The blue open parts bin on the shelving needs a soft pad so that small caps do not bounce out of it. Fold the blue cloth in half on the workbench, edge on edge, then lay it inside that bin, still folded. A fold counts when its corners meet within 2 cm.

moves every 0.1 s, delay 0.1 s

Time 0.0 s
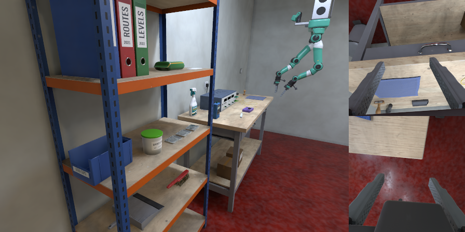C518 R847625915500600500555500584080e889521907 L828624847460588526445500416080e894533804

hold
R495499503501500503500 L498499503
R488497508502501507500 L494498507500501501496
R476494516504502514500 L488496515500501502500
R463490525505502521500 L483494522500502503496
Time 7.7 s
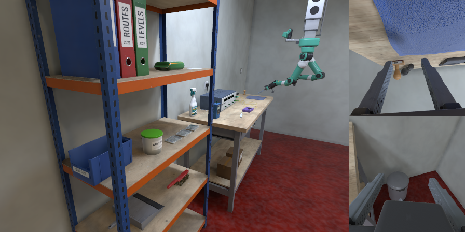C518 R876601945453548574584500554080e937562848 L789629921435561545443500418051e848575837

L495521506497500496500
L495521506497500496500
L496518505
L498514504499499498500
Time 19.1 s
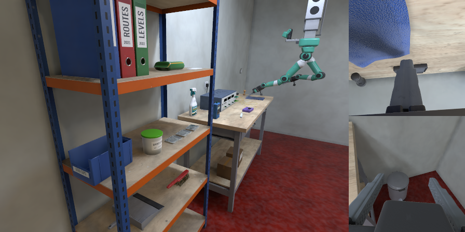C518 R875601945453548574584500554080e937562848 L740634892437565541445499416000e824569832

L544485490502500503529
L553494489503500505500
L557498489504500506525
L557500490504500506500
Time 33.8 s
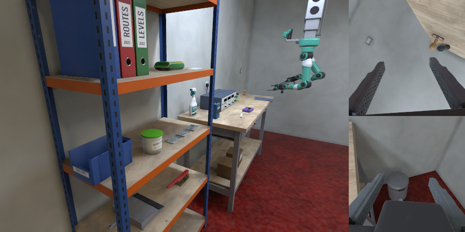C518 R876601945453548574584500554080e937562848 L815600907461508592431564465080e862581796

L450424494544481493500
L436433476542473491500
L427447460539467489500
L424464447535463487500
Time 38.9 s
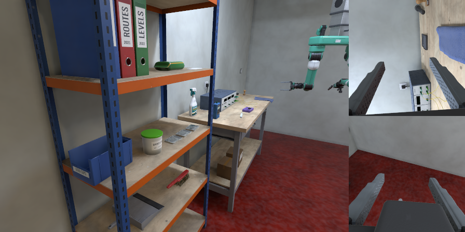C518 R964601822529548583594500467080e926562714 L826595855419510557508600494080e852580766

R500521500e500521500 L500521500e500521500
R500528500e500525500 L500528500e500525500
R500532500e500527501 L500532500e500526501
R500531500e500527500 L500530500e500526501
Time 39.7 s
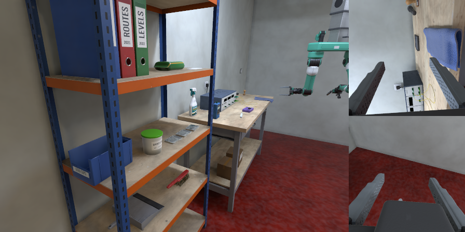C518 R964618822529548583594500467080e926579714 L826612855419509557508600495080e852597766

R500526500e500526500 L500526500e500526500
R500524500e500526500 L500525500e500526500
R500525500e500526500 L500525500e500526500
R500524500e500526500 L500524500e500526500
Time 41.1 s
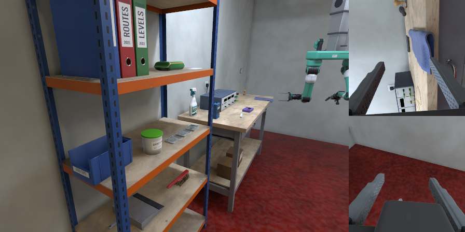C518 R964634822529548583594500467080e926595714 L826627855419510557508600494080e852613766

L488526502500498500500
L484534503500497500494
L478535506
L474530510
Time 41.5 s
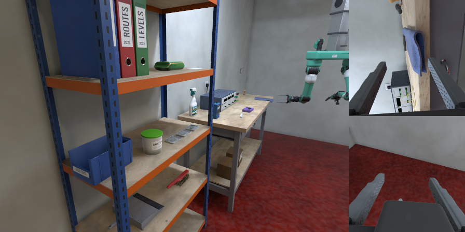C518 R964634822529548583594500467080e926595714 L821638856417509555507600495074e852612770

L473519513499499499500
L475510515499499499497
L478504514
L480502513
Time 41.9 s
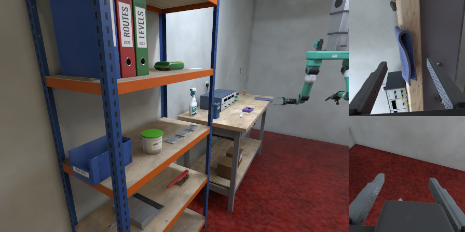C518 R964634822529548583594500467080e926595714 L813643860417510554508600494071e851611774

L484501510
L489500508500501500491
L495496504
L499493500500500500484
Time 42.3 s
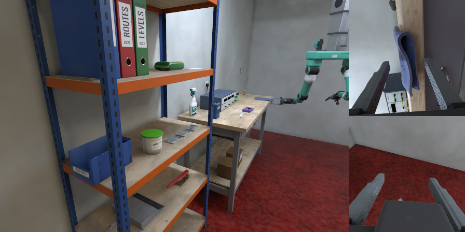C518 R964634822529548583594500467080e926595714 L808643864417510555508600494062e850610777

L502492498
L504492498500500500479
L503494498
L501497499500500500468
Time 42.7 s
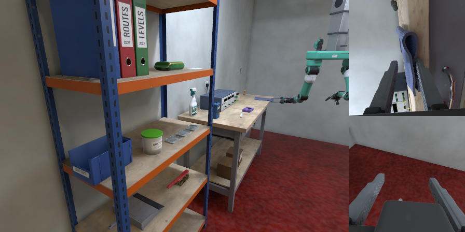C518 R964634822529548583594500467080e926595714 L809640863417510555508599494027e850611775

L499501500
L498504502
L498505501
hold
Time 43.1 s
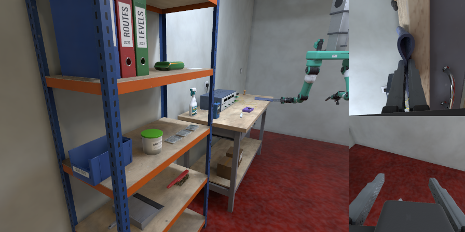C518 R964634822529548583594500467080e926595714 L808640864417510555508600494004e850611775

L500501500
hold
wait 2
L499494501
L497487501
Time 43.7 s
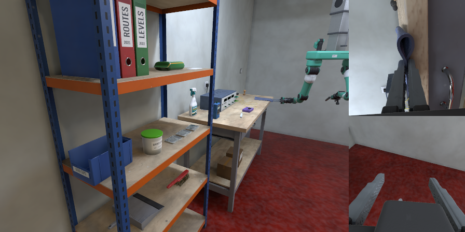C518 R964634822529548583594500467080e926595714 L808640864417510555508600494004e850610776

L495476503501500501500
L494466504
L493455505502500502500
L493448505502500503500
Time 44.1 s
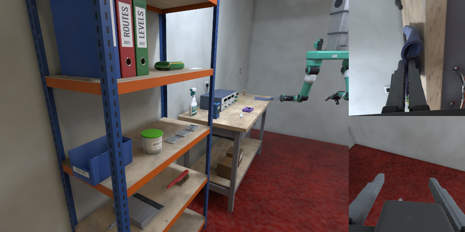C518 R964634822529548583594500467080e926595714 L807632865417509555508600495004e849611774

L493442504502500503500
L493436503502500503500
L493427501502499504500
L488422498502497505500
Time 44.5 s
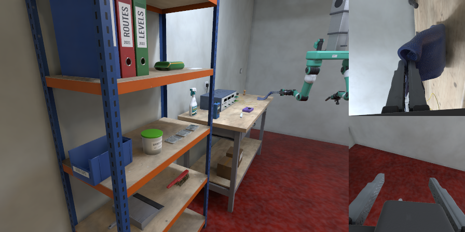C518 R964634822529548583594500467080e926595714 L804608866417506555505600497004e848611773

L471427490502490506500
L451438481503483507500
L434451472503478508500
L426461465502474508500
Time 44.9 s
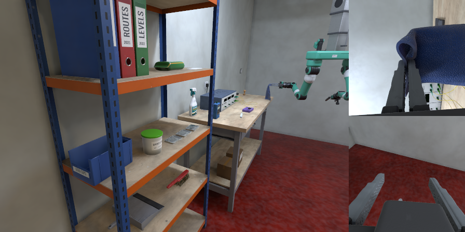C518 R964634822529548583594500467080e926595714 L790586861409498541498600500004e845609780

L425467459501473508500
L427470454501472508500
L430470448500472508500
L434470443500472508500
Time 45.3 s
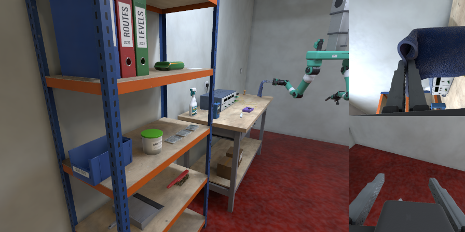C518 R964634822529548583594500467080e926595714 L764575846401489510489599499004e837606786

L439469438499472508500
L443469434499471508500
L448468430499471508500
L453468428499471508500
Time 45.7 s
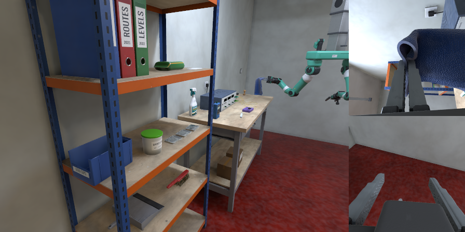C518 R964634822529548583594500467080e926595714 L746565826404482481483598493004e830603789

L459468425498472508500
L465468423497472508500
L472469426497473507500
L478472432497476506500
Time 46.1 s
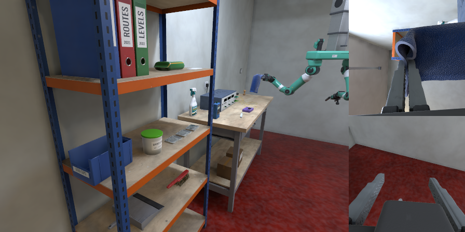C518 R964634822529548583594500467080e926595714 L732554800417473451477596485004e818599790

L485479447498481505500
L491485462498486504500
L496492479499492502500
L498496491
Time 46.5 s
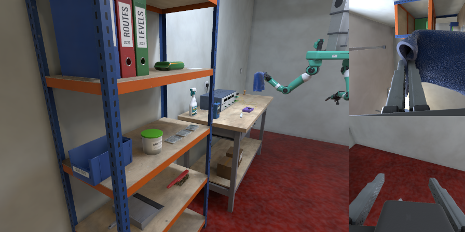C518 R964634822529548583594500467080e926595714 L727546782433467434476594477004e807595787

hold
hold
hold
hold
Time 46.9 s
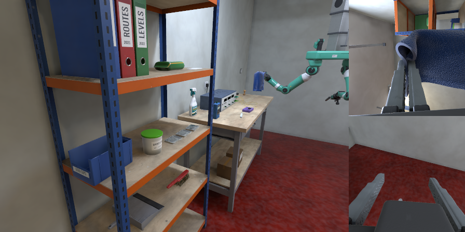C518 R964634822529548583594500467080e926595714 L727546781433467433477594477004e807595787

hold
hold
hold
hold
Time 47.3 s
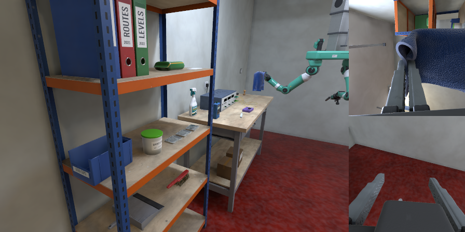C518 R964634822529548583594500467080e926595714 L727546781433467433477594477004e807595787

hold
hold
hold
hold
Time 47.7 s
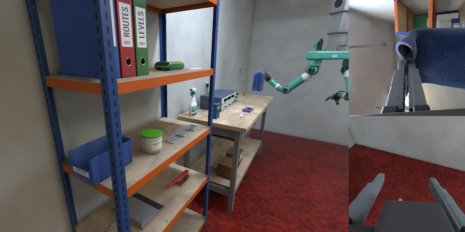C518 R964634822529548583594500467080e926595714 L727546781433467433477594477004e807595787

hold
hold
hold
hold
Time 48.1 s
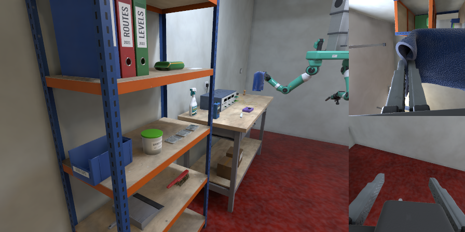C518 R964634822529548583594500467080e926595714 L727546781433467433477594477004e807595787

hold
hold
hold
hold
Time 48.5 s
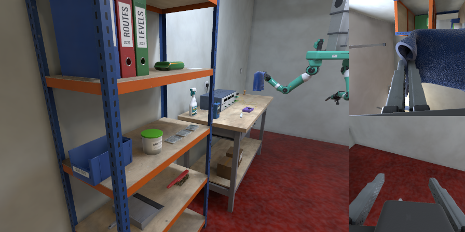C518 R964634822529548583594500467080e926595714 L727546781433467433477594477004e807595787

hold
hold
hold
hold
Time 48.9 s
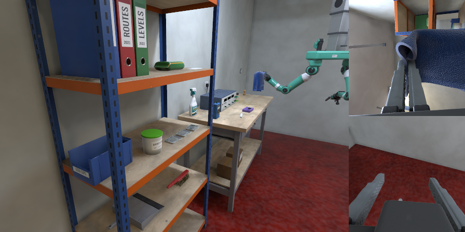C518 R964634822529548583594500467080e926595714 L727546781433467433477594477004e807595787

hold
hold
hold
hold
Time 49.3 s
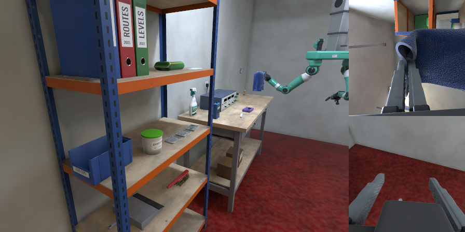C518 R964634822529548583594500467080e926595714 L727546781433467433477594477004e807595787

hold
hold
hold
hold
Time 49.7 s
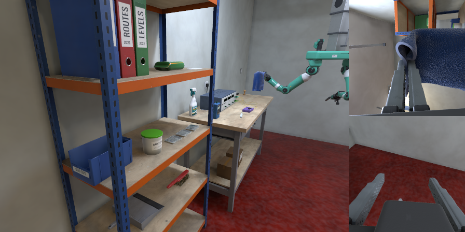C518 R964634822529548583594500467080e926595714 L727546781433467433477594477004e807595787

hold
hold
hold
hold
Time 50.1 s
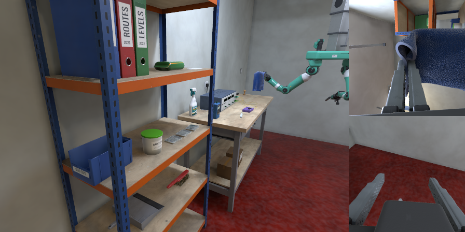C518 R964634822529548583594500467080e926595714 L727546781433467433477594477004e807595787

hold
hold
hold
hold
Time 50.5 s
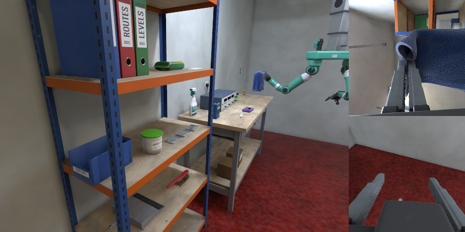C518 R964634822529548583594500467080e926595714 L727546781433467433477594477004e807595787

B498502500
B495505500
B491508501
B488511501
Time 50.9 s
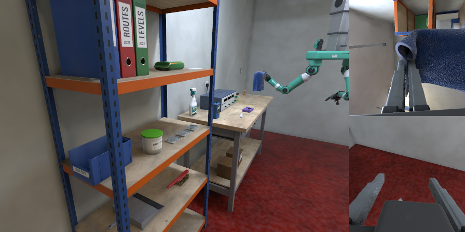C518 R963634820529548583594500467080e924595712 L725546779433467433477594477004e805595785

B484513501
B481516501
B478519501
B476522501
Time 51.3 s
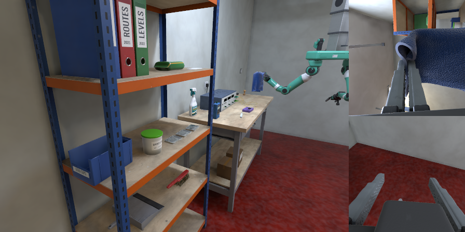C518 R957634812529548583594500467080e919595703 L719546770433467433477594477004e800595776

B473525501
B470527502
B467529502
B464531502
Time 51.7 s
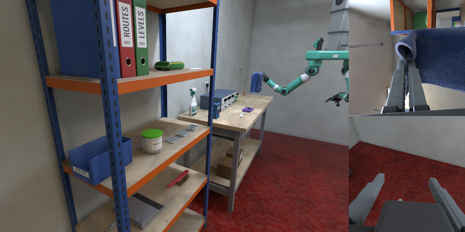C518 R947634798528548583595500468080e909595690 L709546755434467433477594477004e790595762

B462534502
B459536502
B457538502
B455539502
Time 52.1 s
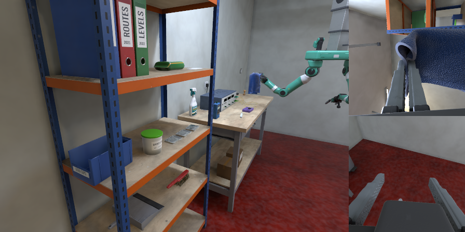C518 R933634779528548583595500468080e896595671 L696546735434467432477594477004e776595742

B453541503
B451543503
B450545503
B448546502
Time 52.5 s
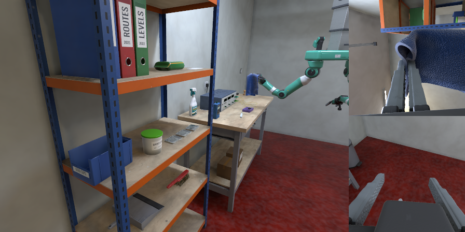C518 R917634757527548583595500469080e881595648 L680546711435467432477594476004e760595718

B447547503
B446548503
B445548503
B444549503
